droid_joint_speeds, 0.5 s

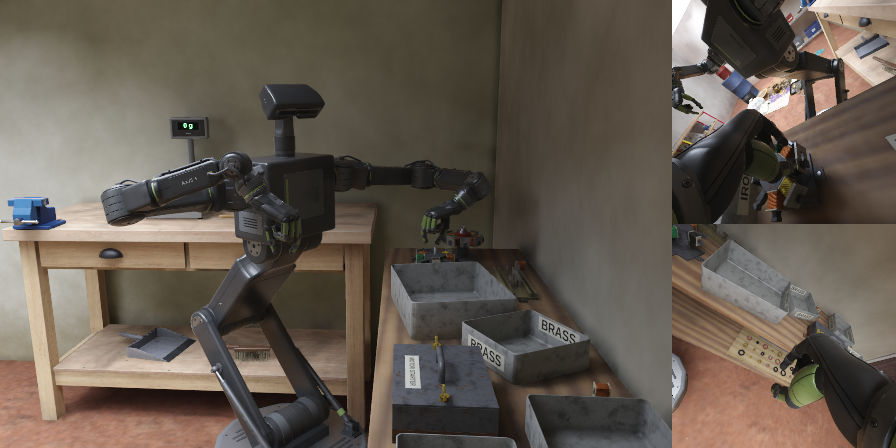R joints 89 95 -66 132 101 -71 10, 339 -310 214, -1 0 -100, 87 50 -1, 13, tips 15 27 124, 15 67 126, 7 43 74, -10 40 66, -21 39 60. L joints 77 68 -77 93 132 -104 -103, 346 311 117, -12 -16 -98, 67 72 -19, 11, tips 15 -29 125, 15 -66 126, 6 -43 74, -10 -40 66, -21 -39 59. Torso joints 372. Base. Camera 1338 -1224 562, -66 72 -21, 74 67 -2

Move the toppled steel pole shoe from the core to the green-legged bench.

[0.00, 0.00, 0.00, 0.00, 0.00, 0.00, 0.00, 0.86, 0.000, 0.000, 0.000, 0.000, 0.000, 0.000, 0.000, 0.000, 0.000, 0.000, 0.000, 0.000, 0.000, 0.000, 0.000, -0.09, 0.40, 0.08, 0.36, 0.02, 0.60, 0.31, 0.96, -0.001, -0.011, -0.001, 0.002, 0.013, -0.001, 0.000, 0.000, 0.000, 0.000, 0.000, 0.000, 0.000, 0.000, 0.000, 0.000, 0.000, 0.000, 0.000]
